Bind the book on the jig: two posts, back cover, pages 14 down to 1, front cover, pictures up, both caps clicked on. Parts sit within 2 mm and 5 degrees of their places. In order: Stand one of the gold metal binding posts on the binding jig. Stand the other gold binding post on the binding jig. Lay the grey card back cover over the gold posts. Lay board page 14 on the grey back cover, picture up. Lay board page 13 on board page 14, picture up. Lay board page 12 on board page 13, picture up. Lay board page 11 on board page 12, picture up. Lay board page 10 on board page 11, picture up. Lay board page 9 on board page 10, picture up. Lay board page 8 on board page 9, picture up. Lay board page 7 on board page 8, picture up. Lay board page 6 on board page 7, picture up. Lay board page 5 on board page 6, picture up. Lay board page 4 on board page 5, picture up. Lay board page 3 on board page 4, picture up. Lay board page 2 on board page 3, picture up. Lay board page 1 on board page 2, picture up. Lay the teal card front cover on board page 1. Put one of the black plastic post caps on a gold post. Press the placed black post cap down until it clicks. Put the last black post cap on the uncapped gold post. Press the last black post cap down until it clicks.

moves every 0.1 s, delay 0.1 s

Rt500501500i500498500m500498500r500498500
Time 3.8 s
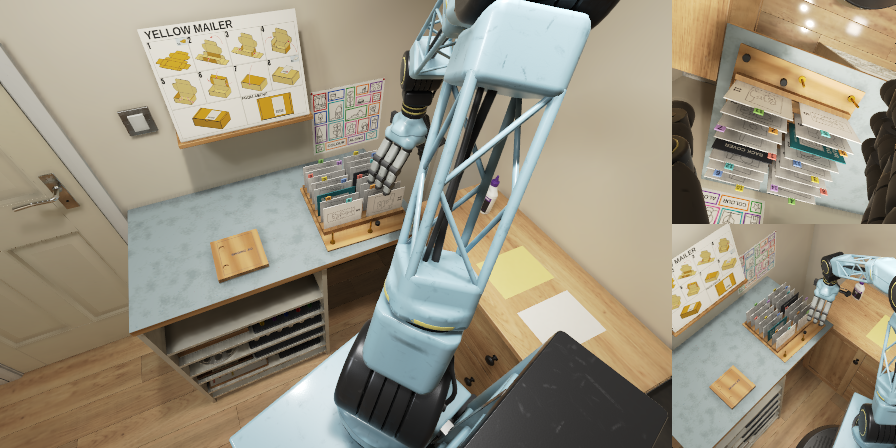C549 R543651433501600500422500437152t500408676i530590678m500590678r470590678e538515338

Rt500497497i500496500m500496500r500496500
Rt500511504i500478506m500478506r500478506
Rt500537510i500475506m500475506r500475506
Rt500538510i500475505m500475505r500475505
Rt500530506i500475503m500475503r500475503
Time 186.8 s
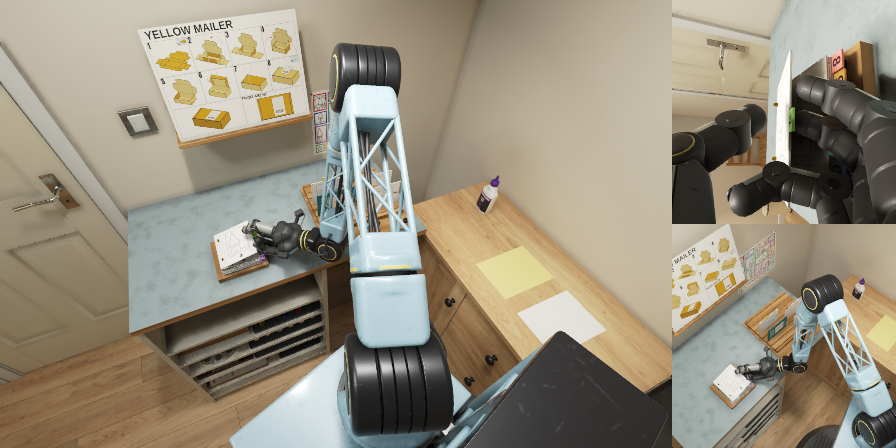C549 R430703416409525532530595512022t500472675i530519678m500517673r470475619e507570398

Rt500509500m500497503
Rm500494503
Rm500493502
Rm500495500
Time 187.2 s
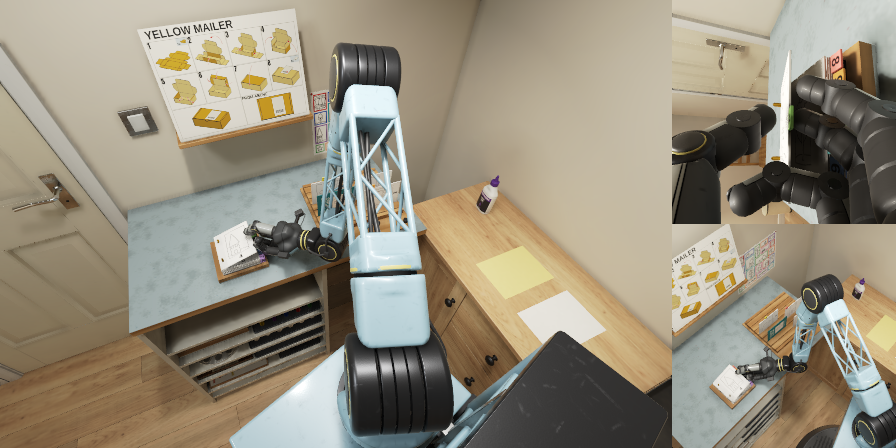C549 R430703416409526532531595511011t500481676i530519678m500516677r470475619e507570398

Rm500500498
Rm500503498
hold
hold
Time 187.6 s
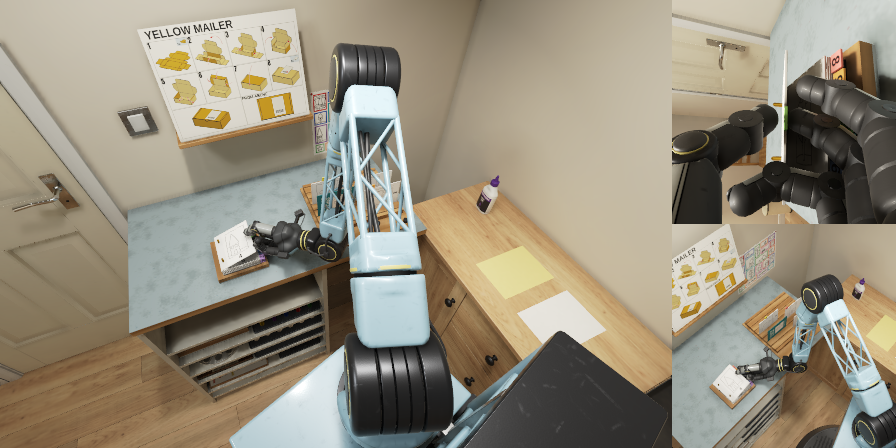C549 R430703416409525532530595511008t500483676i530519678m500514676r470475619e507571398

hold
Rm500501499
R502501501500500498500m500502499
R505502502500500495500m500503499
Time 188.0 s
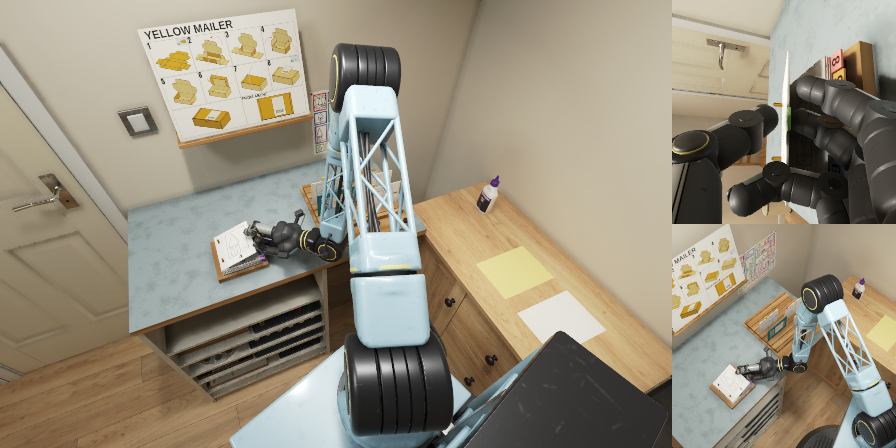C549 R430703416409525532530595511009t500483676i530519678m500515675r470475619e507571398

R508502504500499493500
R511503505500498491500m500502500
R513504506500497489500m500499501
R514505506501496487500
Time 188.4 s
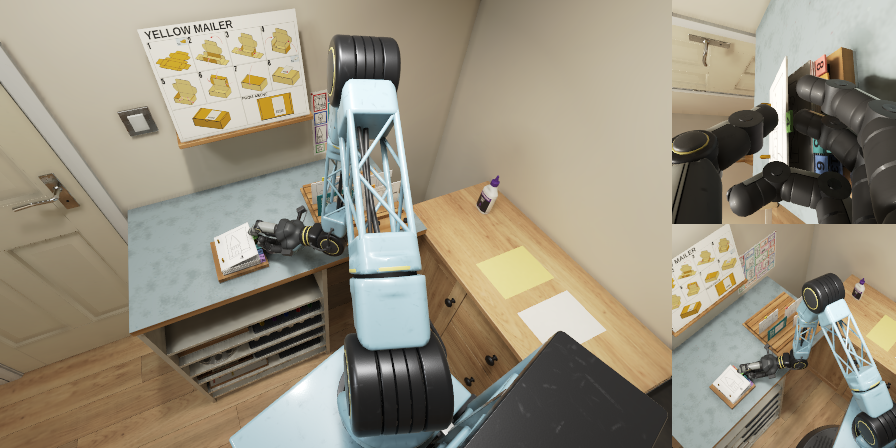C549 R434704418411535531540591512012t500483676i530519678m500518675r470475619e506566395

R511502506505494486500m500498500
R508498506508492486500m500499500
R507493509510490488500t500499500m500499501
R508488514511489489500m500500502
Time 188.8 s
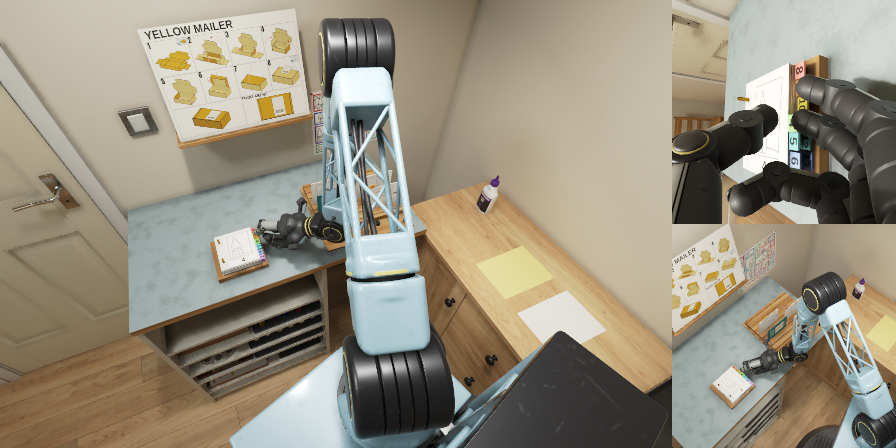C549 R438705420416548526554581523011t500483676i530519678m500517675r470475619e502558390

R512485519512488489500m500500502
R514482522512488489500t500499500
R515480525512487490500
R517479527511487491500
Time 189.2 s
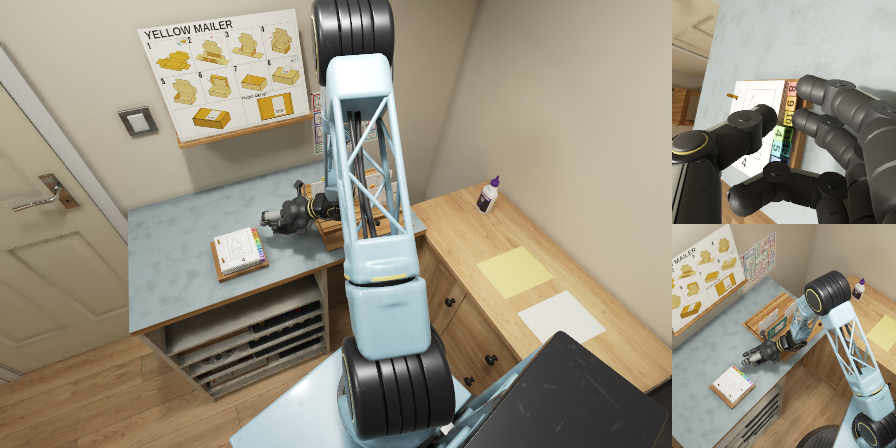C549 R443699428420557521559567545012t500482676i530519678m500517678r470475619e500549383

R519479529511487491500
R521479529511486491500
R522479529511486491500
R523480530510486491500
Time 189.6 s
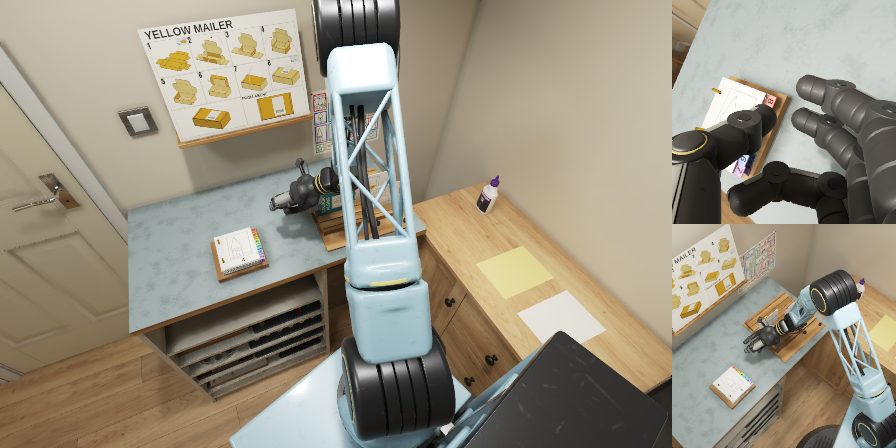C549 R450692437424563516557553563012t500481676i530519678m500517678r470475619e501543378

R524481529510485492500e498495495
R525482528510485492500
R525484527510485492500
R526485527510485492500
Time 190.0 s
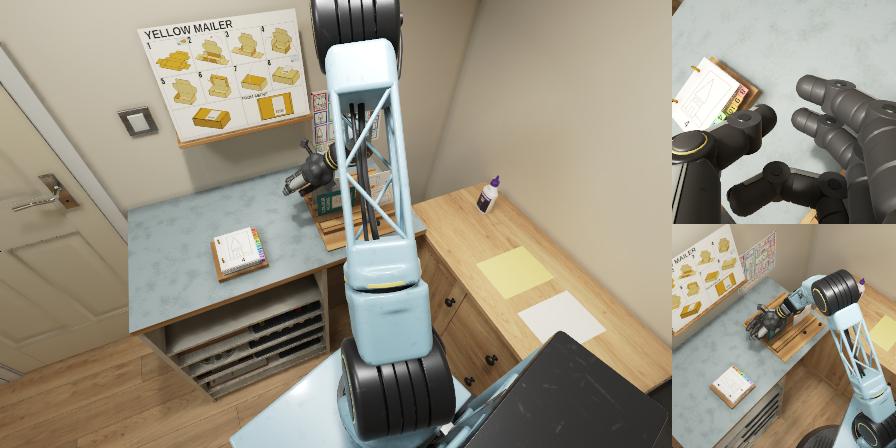C549 R461683450430571510546534582012t500481676i530519678m500517678r470475619e501541376

R526487525509484493500
R527490524509484493500
R526493522508483493500
R526496520508483494500
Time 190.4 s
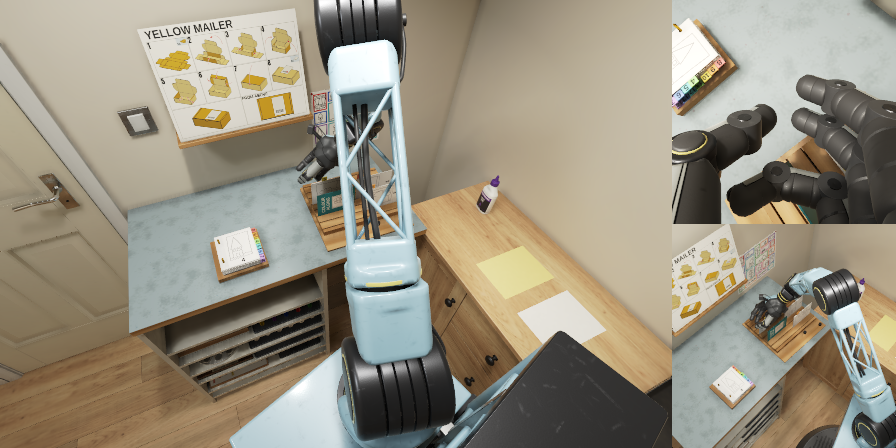C549 R471679459435576505531521593012t500481676i530519678m500517678r470475619e503542377

R525499518508483494500
R524502516508483494500
R520503514508483494500e500512510
R516503511507483495500e499511509
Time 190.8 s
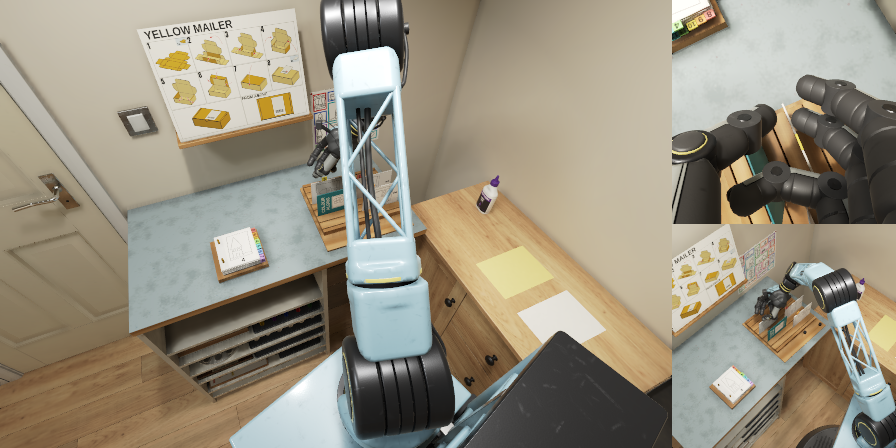C549 R483678467443582498506507600012t500481676i530519678m500517678r470475619e505546381

R511504507507483495500
R507504504507482495500
R502505502506482495500
R499506501505484496500
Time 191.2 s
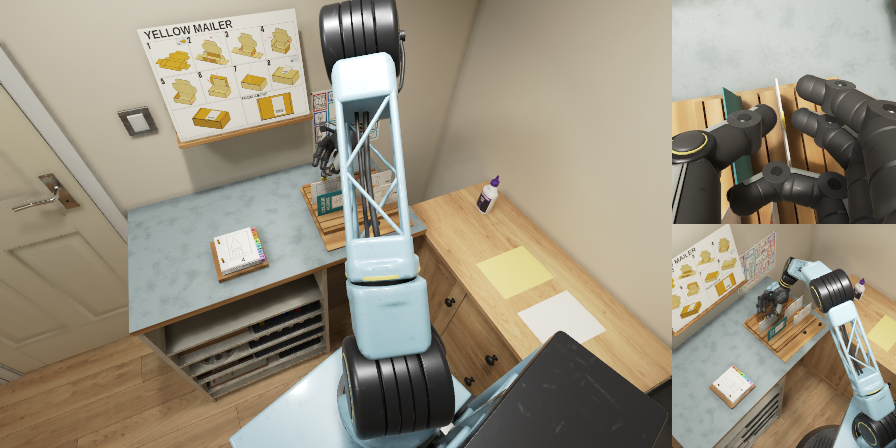C549 R487680469450586492481497598012t500481676i530519678m500517678r470475619e504550384

R499507501503490497500
R500507500502495499500
R500504500
R500502500
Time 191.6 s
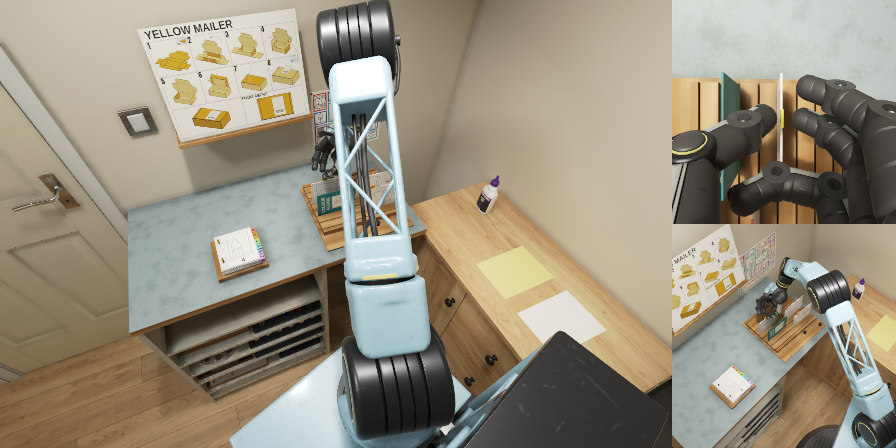C549 R487682470454588489468495595012t500481676i530519678m500517678r470475619e503552386

hold
hold
R500505499
R500511499
R499516499
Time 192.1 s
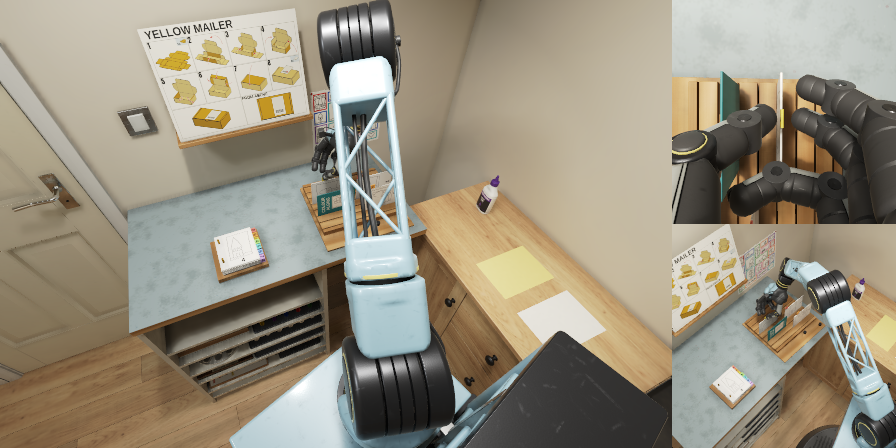C549 R487683470453588490468494595012t500481676i530519678m500517678r470475619e503552386

R499517500
R500515499
R500511500
R500507500
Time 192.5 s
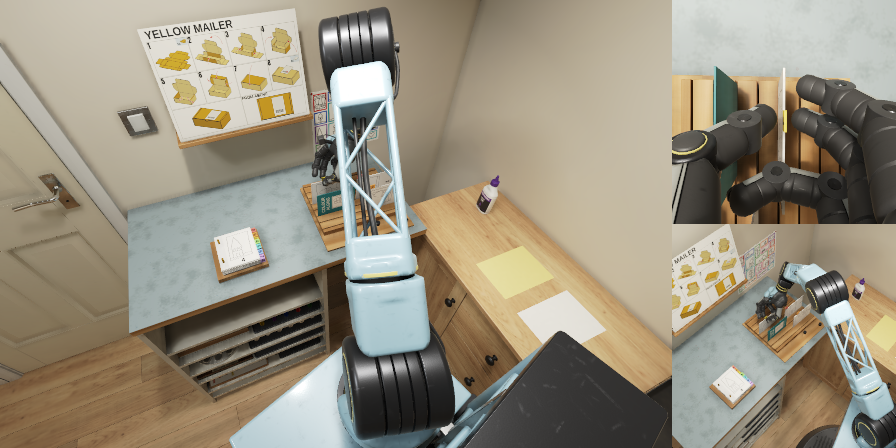C549 R487690469453588489468494595012t500481676i530519678m500517678r470475619e504556389

R500504500
R500502500
hold
hold
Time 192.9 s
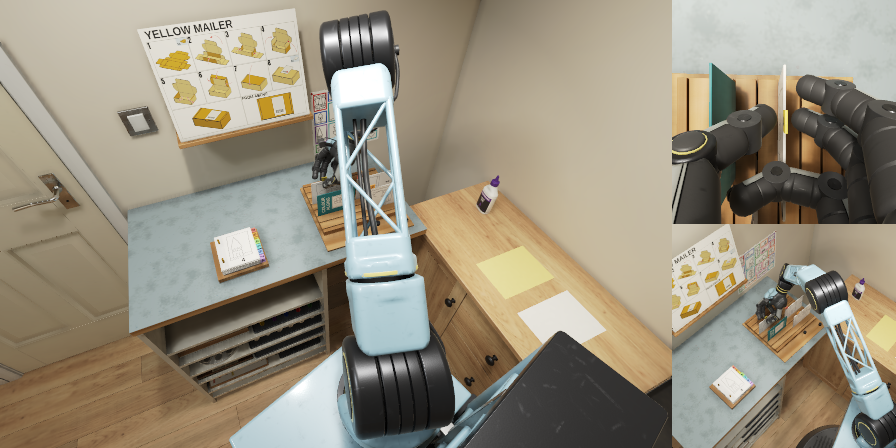C549 R487692469453588490468494595012t500481676i530519678m500517678r470475619e504557389

Rt500512497m500487496
Rt500514496m500483493
hold
Rt500513495m500486492
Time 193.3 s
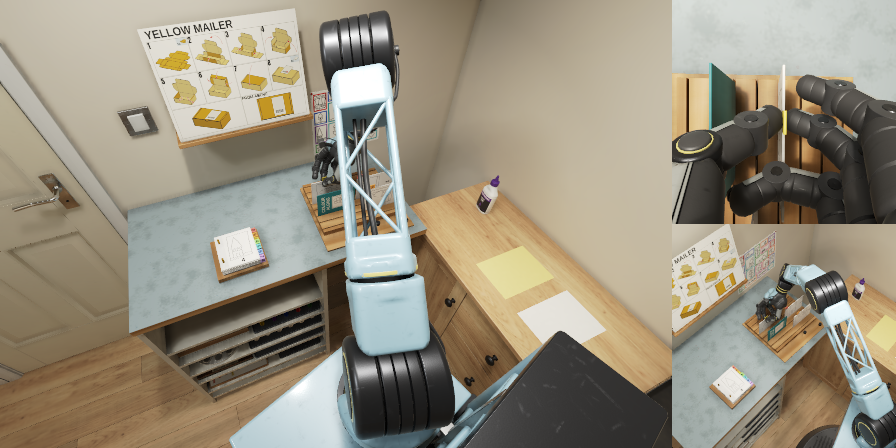C549 R487692470453588490468494595000t500488675i530519678m500509675r470475619e504557389

Rt500517492m500481490
hold
Rt500515493
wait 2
R500494500
R500487500
R500472499e496486490
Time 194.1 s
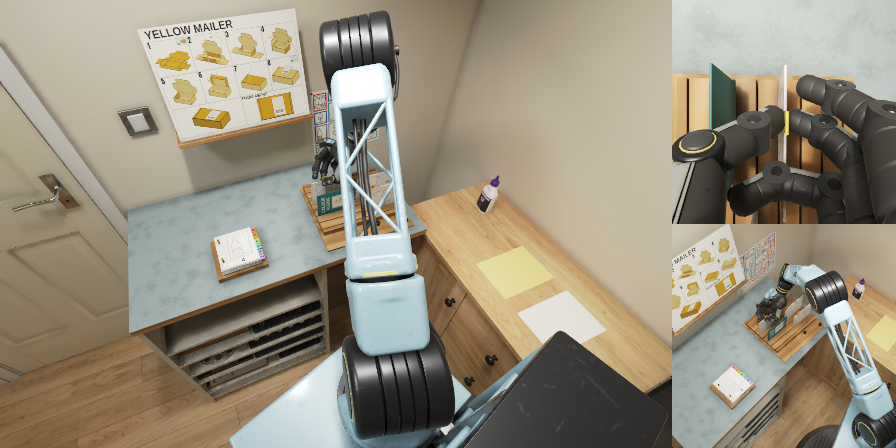C549 R487692469453588490468494595000t500490674i530519678m500510675r470475619e504556389

R500461499499502500500
R496457500497507503500
R492462500494513506500
R486470500492517507500
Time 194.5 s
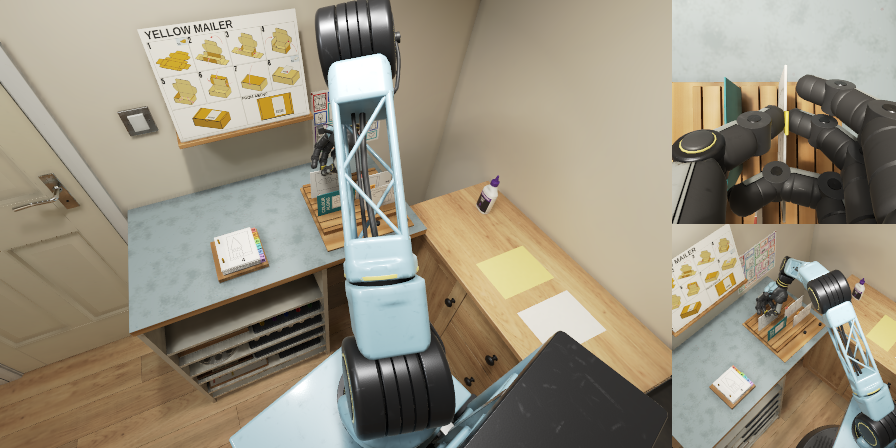C549 R486678470452587490472495596000t500490674i530519678m500510675r470475619e503550384

R478475500491517507500
R471481498490517508500
R470485498490516509500
R470490496490516509500
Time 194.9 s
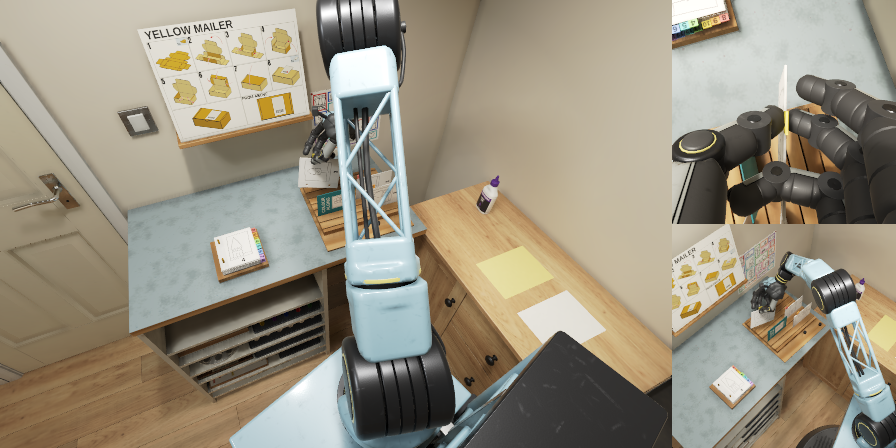C549 R480668470443582493492504600000t500490674i530519678m500510675r470475619e504545381

R468493494490516508500
R467497492489515508500e492497496
R468499491488515509500
R470502488488515509500
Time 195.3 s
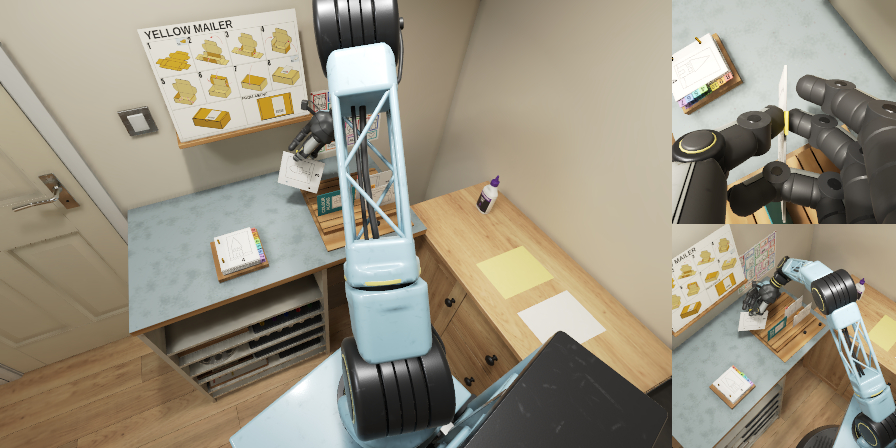C549 R467664468433574496514518597000t500490674i530519678m500510675r470475619e502543379

R471504486488514509500
R472507483488513509500
R473511482487513509500
R475513480487513509500
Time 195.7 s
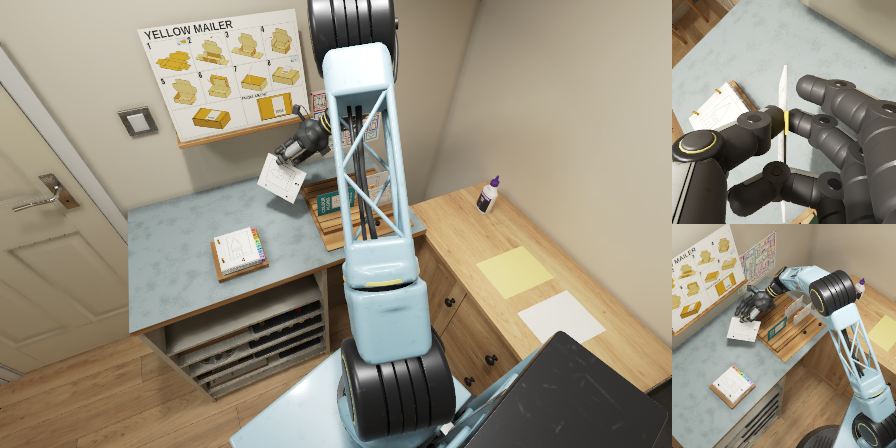C549 R452665462423563499531539587000t500490674i530519678m500510675r470475619e500543378

R477513478486513509500
R478514475486512510500
R479516474486511510500e498506505
R481517472486510510500
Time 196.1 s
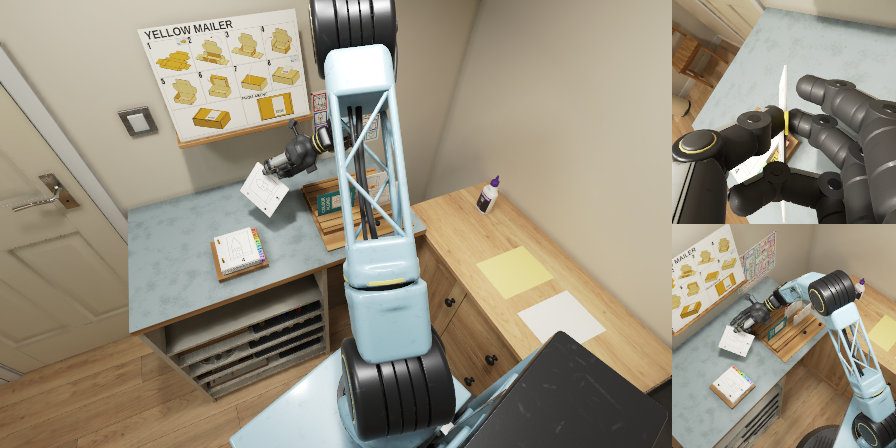C549 R442671454415553503539559571000t500490674i530519678m500510675r470475619e501544379

R483517470485510509500
R485518469484510510500
R487519468484509510500
R489521467485509510500
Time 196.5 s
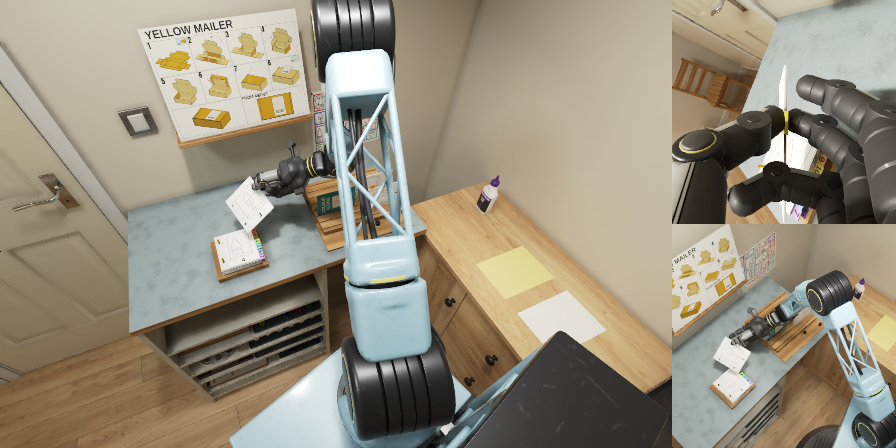C549 R435677442409542506539577551000t500490674i530519678m500510675r470475619e501547382

R491522468485508510500
R492523468484507511500
R493526471483507511500
R495529476484506511500
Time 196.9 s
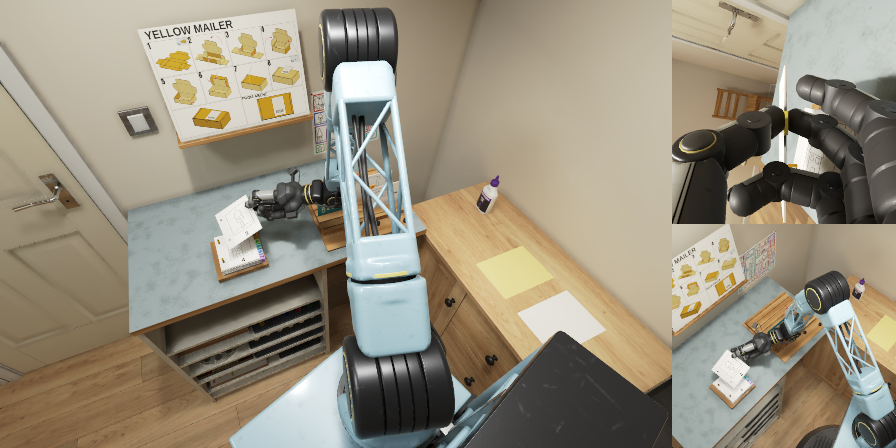C549 R430686429405530509531591529000t500490674i530519678m500510675r470475619e503555388

R497529481486505510500
R499524489490503507500e504532518
R500516496494502504500
R500507499
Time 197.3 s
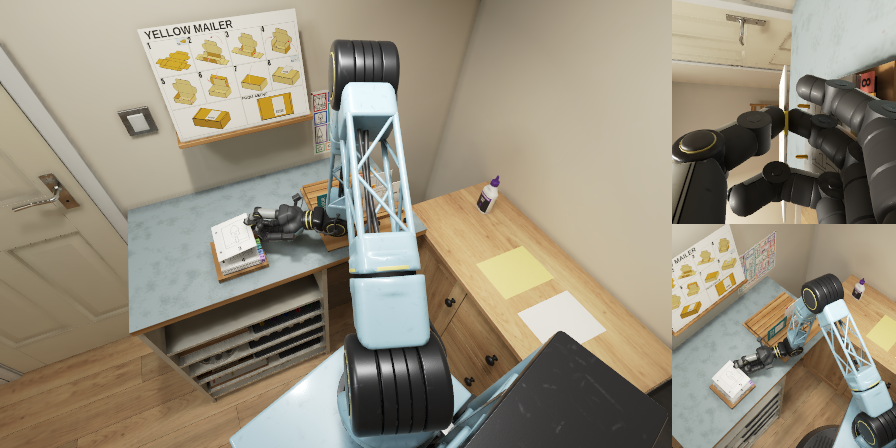C549 R429697421402519511520598508000t500490674i530519678m500510675r470475619e506569397

R500503500499500500500
hold
R500499500
hold
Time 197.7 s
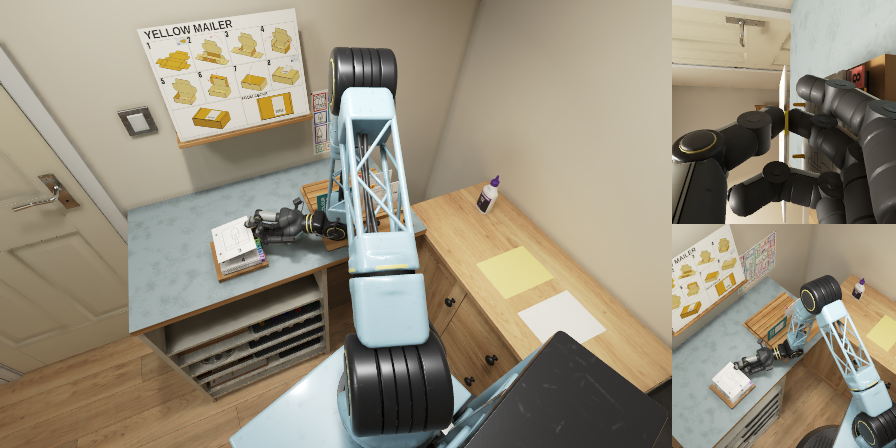C549 R429699421402518511519598506000t500490674i530519678m500510675r470475619e506572398

hold
R499503499500499499500
R498506499500499498500
R498509499
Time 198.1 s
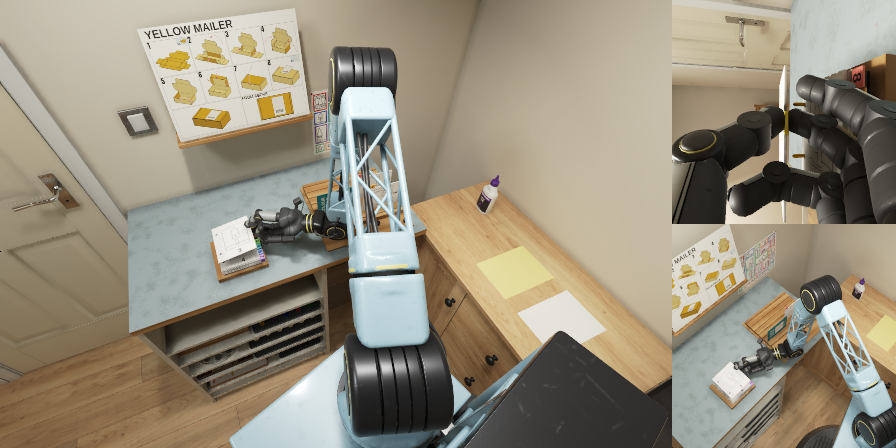C549 R429699421402518511519598506000t500490674i530519678m500510675r470475619e506572398

R499509500
R500506500501500498500
R499502500502500496500
R498500499502500494500
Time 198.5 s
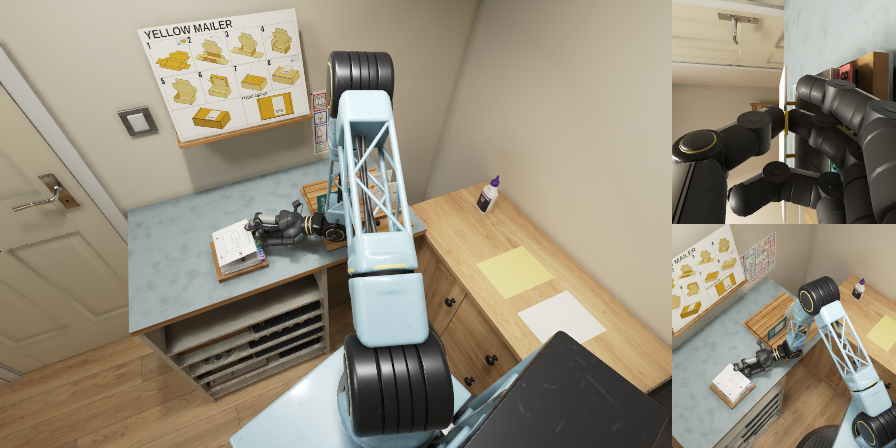C549 R428702421403521510521597506000t500490674i530519678m500510675r470475619e505574399

R498500499502500494500
R499500499503500494500
R499500498503500494500
hold
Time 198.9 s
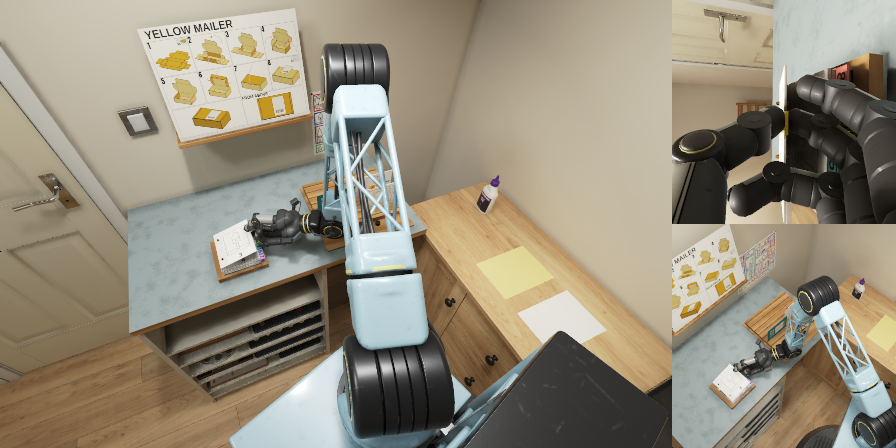C549 R428703421405528511529595510000t500490674i530519678m500510675r470475619e502569397

hold
hold
hold
hold
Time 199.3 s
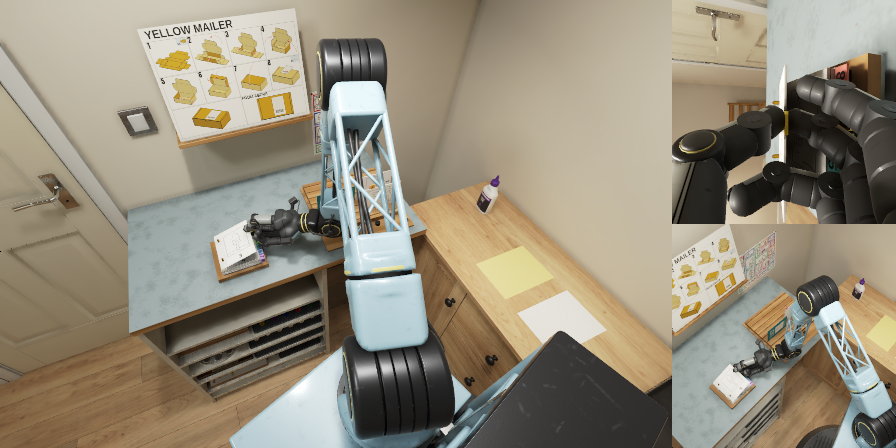C549 R428703421406531512532594511000t500490674i530519678m500510675r470475619e501567395

R500500500t500487501m500509500
Rt500480501m500510499
Rt500478501m500510498
Rt500492501m500508500
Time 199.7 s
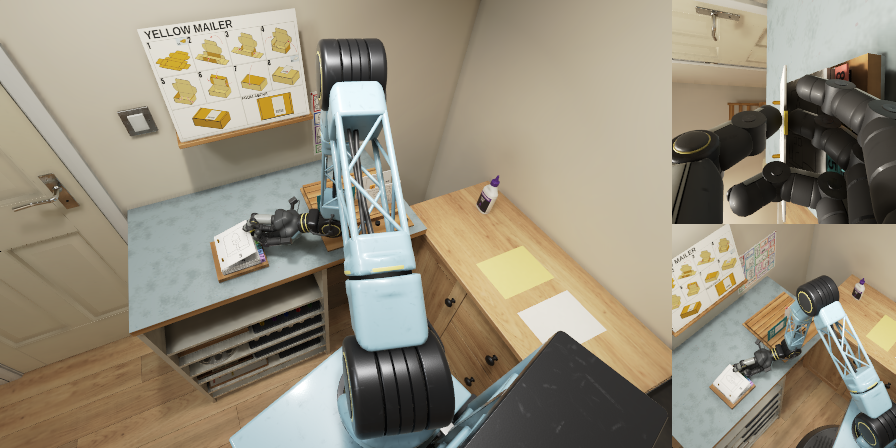C549 R428703421406531512532594511009t500482675i530519678m500514674r470475619e501567395

Rt500505500m500507502
Rt500510500m500504504
Rm500498504
Rt500505500m500494503
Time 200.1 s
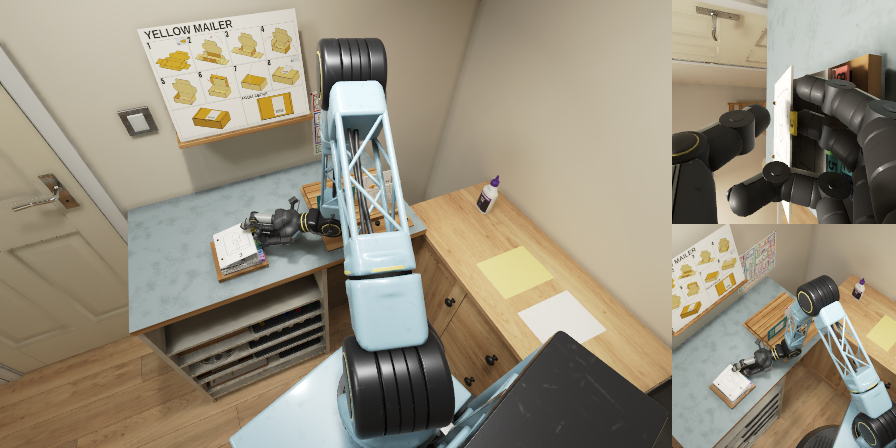C549 R428702421406531512532594511018t500477675i530519678m500518674r470475619e501567395

Rm500493502
Rm500494499
Rm500499498
Rm500502498
